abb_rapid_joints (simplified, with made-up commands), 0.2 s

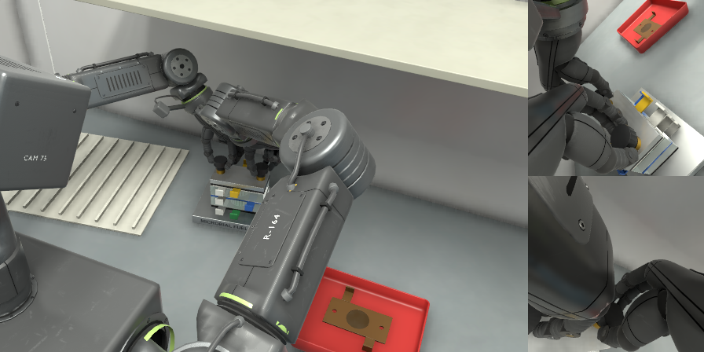R joints 113 9 -122 77 81 -70 97, 629 -44 923, 0 0 -100, 90 -44 0, 24, tips 11 20 105, 20 56 105, 5 57 106, -8 34 48, -18 34 44. L joints 93 19 -92 55 123 -69 -57, 617 38 923, 0 1 -100, -4 100 1, 24, tips 15 -20 105, 21 -57 106, 6 -57 105, -8 -34 48, -18 -35 43. Torso joints 617. Base. Camera -169 -349 1575, 74 27 -62, 38 -92 4
T_ROB_R: MoveAbsJ [113.4,8.7,-121.8,77.4,80.8,-69.8,96.5], v10, fine, tool0;
T_ROB_R: g_MoveTo 23.5;
T_ROB_R: Set_thumb [10.9,20.3,104.7];
T_ROB_R: Set_index [20.3,56.2,105.4];
T_ROB_R: Set_middle [4.7,56.6,105.5];
T_ROB_R: Set_ring [-8.3,34.2,47.7];
T_ROB_R: Set_little [-18.5,33.9,43.7];
T_ROB_L: MoveAbsJ [93.5,18.9,-91.9,54.9,123.2,-69.3,-57.2], v10, fine, tool0;
T_ROB_L: g_MoveTo 24.0;
T_ROB_L: Set_thumb [15.4,-20.2,105.0];
T_ROB_L: Set_index [21.2,-56.9,106.0];
T_ROB_L: Set_middle [5.9,-56.6,105.1];
T_ROB_L: Set_ring [-8.0,-34.5,47.6];
T_ROB_L: Set_little [-18.4,-35.1,42.7];
Set_torso [617.5];
Set_base [0.0,0.0,0.0];

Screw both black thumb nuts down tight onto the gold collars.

T_ROB_R: MoveAbsJ [112.9,17.4,-119.6,83.9,77.8,-55.0,73.2], v200, fine, tool0;
T_ROB_R: g_MoveTo 27.2;
T_ROB_R: Set_thumb [10.9,18.3,104.7];
T_ROB_R: Set_index [20.3,58.7,105.5];
T_ROB_R: Set_middle [4.7,59.7,105.6];
T_ROB_R: Set_ring [-8.6,34.5,47.4];
T_ROB_R: Set_little [-18.2,33.7,44.0];
T_ROB_L: MoveAbsJ [100.7,25.5,-103.2,73.2,113.1,-49.8,-19.6], v400, fine, tool0;
T_ROB_L: g_MoveTo 27.8;
T_ROB_L: Set_thumb [14.6,-18.9,105.0];
T_ROB_L: Set_index [21.2,-58.2,106.0];
T_ROB_L: Set_middle [5.9,-58.9,105.1];
T_ROB_L: Set_ring [-8.1,-34.5,48.1];
T_ROB_L: Set_little [-18.1,-35.2,42.6];
Set_base [-0.2,-0.1,0.0];
